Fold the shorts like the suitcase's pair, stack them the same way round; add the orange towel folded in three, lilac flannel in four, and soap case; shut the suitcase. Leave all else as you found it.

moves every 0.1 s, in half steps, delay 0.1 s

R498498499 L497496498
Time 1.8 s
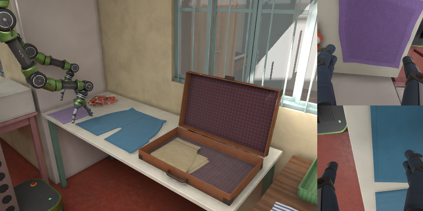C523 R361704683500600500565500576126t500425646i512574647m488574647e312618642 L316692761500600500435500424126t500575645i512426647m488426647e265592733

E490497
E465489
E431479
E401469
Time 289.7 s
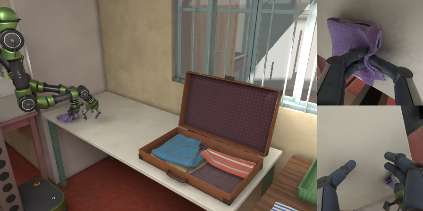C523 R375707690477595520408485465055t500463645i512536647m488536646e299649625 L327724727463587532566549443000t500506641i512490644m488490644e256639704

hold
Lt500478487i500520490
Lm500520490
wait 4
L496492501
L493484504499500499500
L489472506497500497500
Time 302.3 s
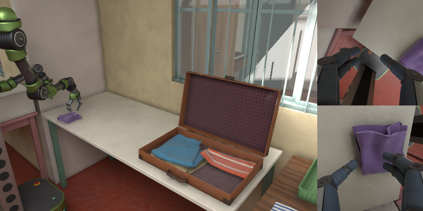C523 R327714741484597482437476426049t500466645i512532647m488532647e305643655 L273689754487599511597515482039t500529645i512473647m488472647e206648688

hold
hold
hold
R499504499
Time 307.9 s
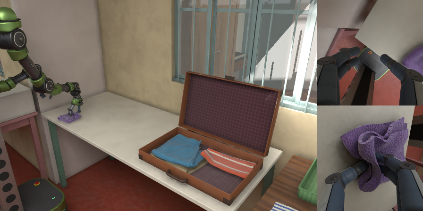C523 R325725739470588464443453432006t500491641i512513644m488514644e310637669 L272689754487598512597515482039t500529645i512473647m488472647e206648687

hold
hold
R499504496
hold
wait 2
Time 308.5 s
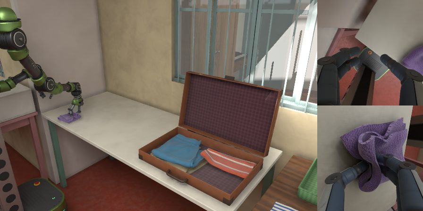C523 R325725739469587463444451433006t500491641i512513644m488514645e311636670 L272689754487598512597515482039t500529645i512473647m488472647e206648687

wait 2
R499496496
R497494494
R497486494501502499500
R497478494
R496472493503502497500
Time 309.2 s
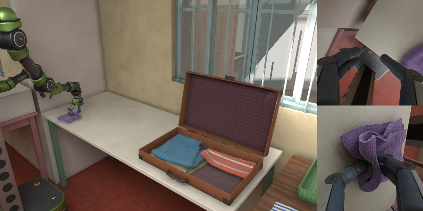C523 R325723739469588463443452433006t500491641i512513644m488514645e310637668 L272689754487598512597515482039t500529645i512473647m488472647e206648687

R496470493504500496500t500521488
R493470493506500494500
R494472492506500494500
R493472490506500494500m500479491
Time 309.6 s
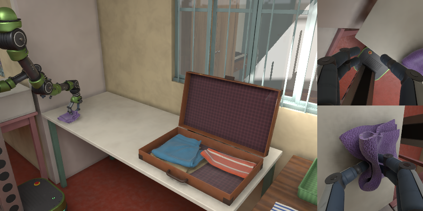C523 R324718738471589466442455432006t500491641i512513644m488514645e308640663 L272689754487598512597515482039t500529645i512473647m488472647e206648687

R493472490506500494500
R493476490506500494500i500480491
R493482490506500497500t500522488
hold
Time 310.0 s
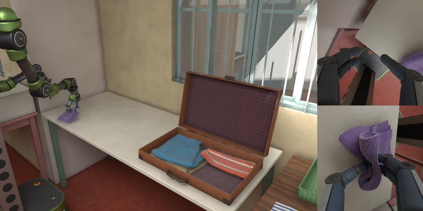C523 R323714737474592469440460431006t500490641i512513644m488513645e306642658 L272689754487598512597515482039t500529645i512473647m488472647e206648687

Ri500480491m500479490
hold
hold
hold
R497488494503500497500
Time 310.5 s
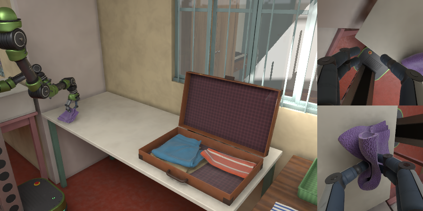C523 R323713736474592470440460430006t500490641i512513645m488513645e306643657 L272689754487598512597515482039t500529645i512473647m488472647e206648688

R494478492506500494500
R490464487508502491500
R488454483511502489500
R487446482513502487500i500480491
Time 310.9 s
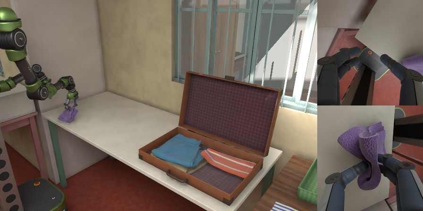C523 R321707734480595476437468429006t500490641i512512644m488513645e304645652 L272689754487598512597515482039t500529645i512473647m488472647e206648687

R486446480513504487500t500523487
R488446480513508487500
R493446479511512489500i500480491m500479490
R498446479510514487500
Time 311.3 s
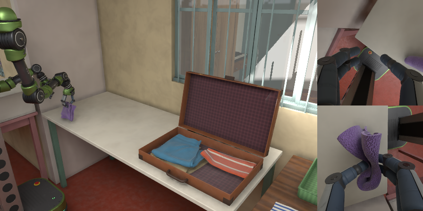C523 R319697731486598484432479430006t500490642i512512644m488513645e301647643 L272689754487598512597515482039t500529645i512473647m488472647e206648688

R501446476508516489500
R505450472508518489500
R505452469508518489500
R508456466507520490500
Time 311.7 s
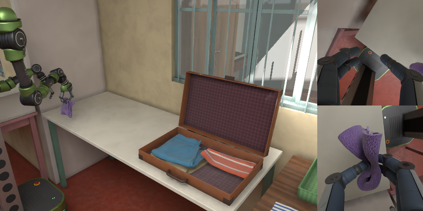C523 R320689727491599490424487436006t500490642i512512644m488513645e299648637 L272689754487598512597515482039t500529645i512473647m488472647e206648688

R508460466504524493500
R514464463503526494500
R516466463503526494500
R518470459504524493500
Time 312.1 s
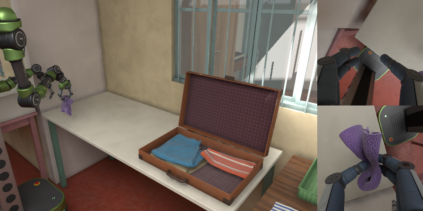C523 R323682721494600494415492448005t500490642i512512645m488513645e299648633 L272689754487598512597515482039t500529645i512473647m488472647e206648688

R519472457504524493500
R519476457503524494500
R519478457503526494500
R518482459503526494500
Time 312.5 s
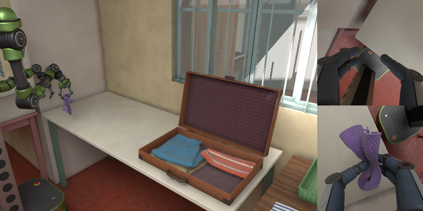C523 R326678714497600497408496461005t500490642i512512645m488513645e298649628 L272689754487598512597515482039t500529645i512473647m488472647e206648688

R519484457501526496500
R519486457503526497500
R518486456501526499500
R518490456501526499500
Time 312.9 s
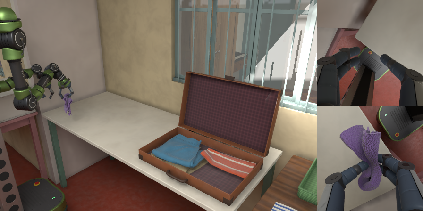C523 R330675705499600499402499478005t500490642i512512645m488513645e297649623 L272689754487598512597515482039t500529645i512473647m488472647e206648688

R518490459500526497500
R514494463500522497500
R511496472500516497500
R505498483501510499500
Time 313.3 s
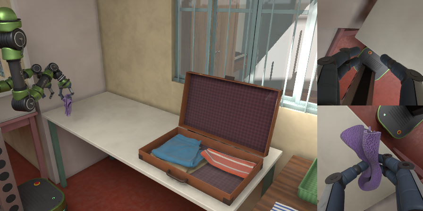C523 R333674699500600500400500491005t500490642i512512645m488513645e296649620 L272689754487598512597515482039t500529645i512473647m488472647e206648688

hold
hold
hold
hold
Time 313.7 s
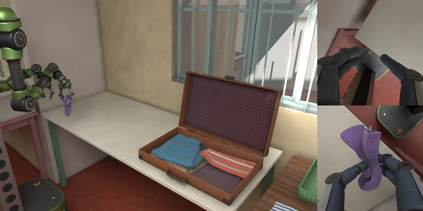C523 R333674699500600500400500492005t500490642i512512645m488513645e296649619 L272689754487598512597515482039t500529645i512473647m488472647e206648688

hold
hold
hold
hold
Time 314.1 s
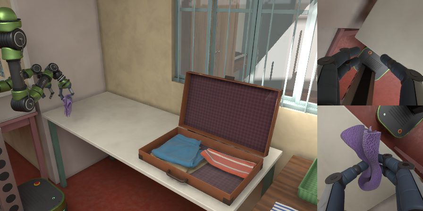C523 R333674699500600500400500492005t500490642i512512645m488513645e296649619 L272689754487598512597515482039t500529645i512473647m488472647e206648688

B501498499
B504495497
B507490495
B510486493
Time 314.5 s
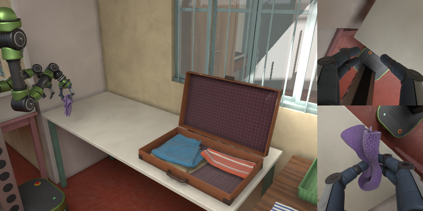C523 R335674698500600500400500493005t500490642i512512645m488513645e299649618 L275689754487598512597515482039t500529645i512473647m488472647e209648688

B513482491
B516478489
B519475488
B521471486
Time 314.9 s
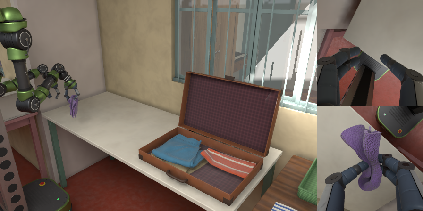C523 R351674694500600500400500496005t500490642i512512645m488513645e309649616 L292689751487598512596515478039t500529645i512473647m488472647e222648688

Rm500478490 B523468484
B526464482
B528461480
Ri500480490 B530458478
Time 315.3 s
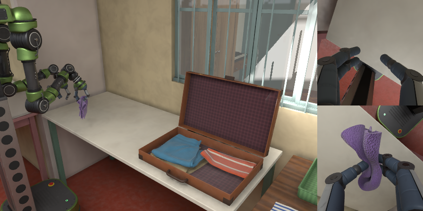C523 R370674687500600500400500501005t500490642i512512645m488513645e326649610 L314689747488598513595515473039t500529645i512473647m488472647e243648687

B532455477
B534452476
B536450475
B537448474
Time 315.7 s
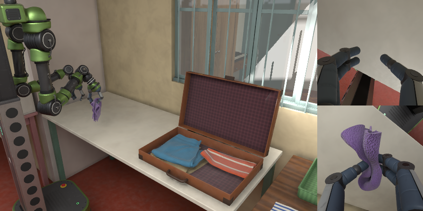C523 R402674673500600500400500509005t500490642i512512645m488513645e348649602 L351689738489598514593515466039t500529645i512473647m488472647e271648684

B538445473
B539443472
B541442471
B542441470
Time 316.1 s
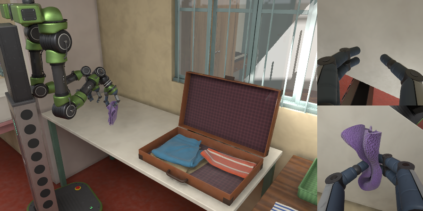C523 R429674658500600500401500517005t500490642i512512645m488513645e374649589 L384689727490598514590515459039t500529645i512473647m488472647e303648678

B542440470
B543439470
B543439469
B543439469
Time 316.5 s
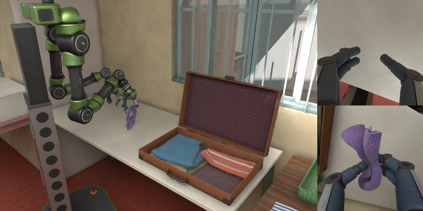C523 R466674634500600500404500527005t500490642i512512645m488513645e400649574 L428689707491598515585515450039t500529645i512473647m488472647e338648669

B543439469
B543439470
B542439470
B542440470
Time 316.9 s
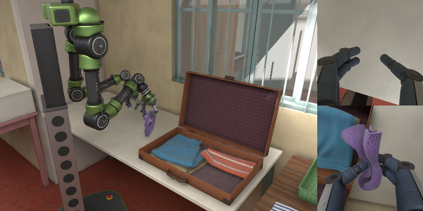C523 R496674610500600500407500536005t500490642i512512645m488513645e425649556 L465689686493598516580515442039t500529645i512473647m488472647e372648656

B541442471
B540443472
B538445473
B537447473
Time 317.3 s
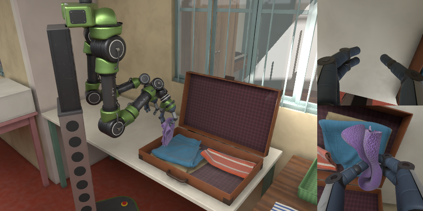C523 R519674588500600500410500543005t500490642i512512645m488513645e447649537 L494689666494598517575515436039t500529645i512473647m488472647e403648641

B536449474
B535451476
B533454477
B531457478
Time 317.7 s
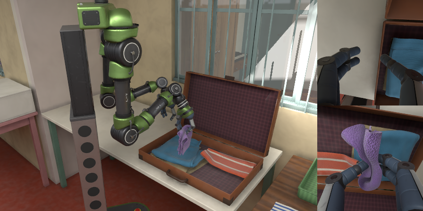C523 R540674564500600500413500549005t500490642i512512645m488513645e464649519 L521689644495598517570515431039t500529645i512473647m488472647e428648626

B528460480
B526464482
B524467483
B522470485
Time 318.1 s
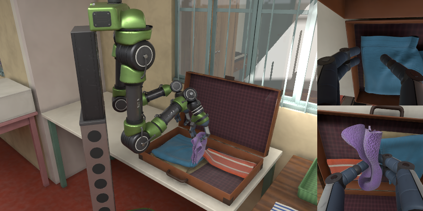C523 R555674545500600500416500554005t500490642i512512645m488513645e477649504 L540689626496598518566515427039t500529645i512473647m488472647e447648614

B519473487
B516478488
B514482490
B511485493
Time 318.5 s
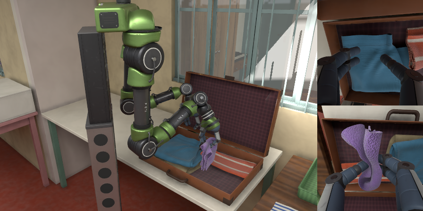C523 R564674532500600500418500557005t500490642i512512645m488513645e484649495 L553689614497598518563516424039t500529645i512473647m488472647e458648606

B508489495
B505493496
hold
hold
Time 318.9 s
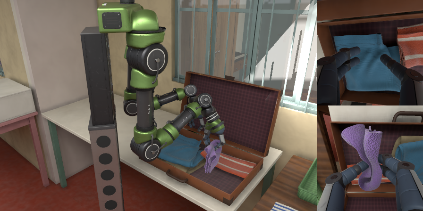C523 R566674529500600500419500558005t500490642i512512645m488513645e486649492 L555689611497598518563515424039t500529645i512473647m488472647e462648603

hold
hold
hold
hold
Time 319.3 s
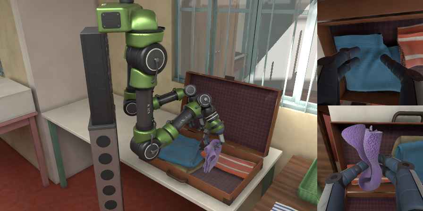C523 R566674530500600500419500558005t500490642i512512645m488513645e486649492 L555689611497598517563515424039t500529645i512473647m488472647e462648603

hold
hold
hold
hold
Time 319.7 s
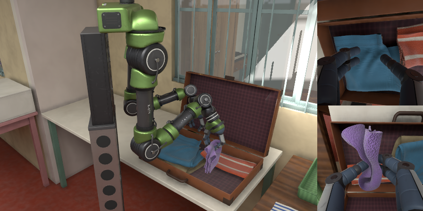C523 R566674529500600500419500558005t500490642i512512645m488513645e486649492 L555689611497598517563515424039t500529645i512473647m488472647e462648603

hold
hold
hold
R502500498 L488506503500498504500
R506500496498502498500 L473512510497498508500
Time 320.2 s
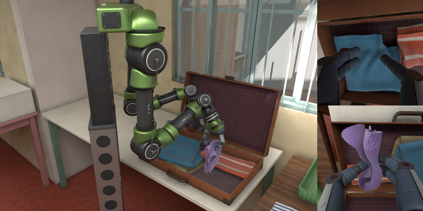C523 R566674529500600500419500558005t500490642i512512645m488513645e486649492 L555689611497598517563515424039t500529645i512473647m488472647e462648603

R513500493496502496500 L455522517495496514500
R517500491496502494500 L442526522493494518500
R519502491494504494500 L432530525490492521500
R521504491494504494500 L430528525488492521500
